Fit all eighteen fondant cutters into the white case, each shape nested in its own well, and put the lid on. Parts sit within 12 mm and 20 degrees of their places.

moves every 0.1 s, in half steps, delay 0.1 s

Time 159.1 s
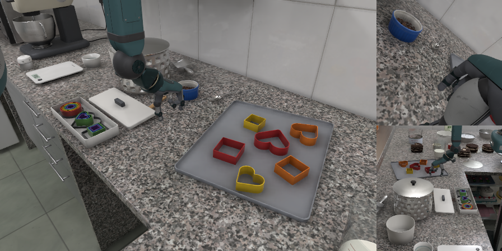C534 R484603425502600509577493563041t515508624i515585625m507543574e458464394

R610500505487494491500
R609500503487494491500
R610500505487494491500
R610500505487492491500
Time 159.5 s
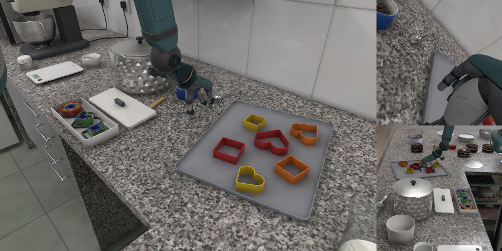C534 R508603426508600499574494566041t515508624i515585625m507543574e464467388

R610502505487492491500
R607502504488492492500
R601506505488492492500
R590512505488490492500
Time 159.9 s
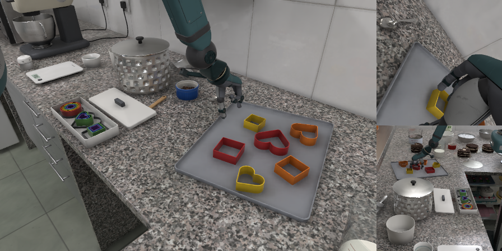C534 R531603427514599490570497571041t515508624i515585625m507543574e470475385

R570520503490492493500
R547526503493494494500
R522520501497496497500
hold
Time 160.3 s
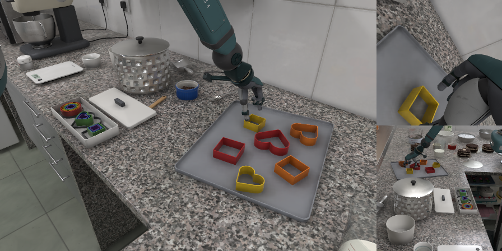C534 R547607428518597484566500575041t515508624i515585625m507543574e473487383

hold
hold
R500510500
R500522500t500501500
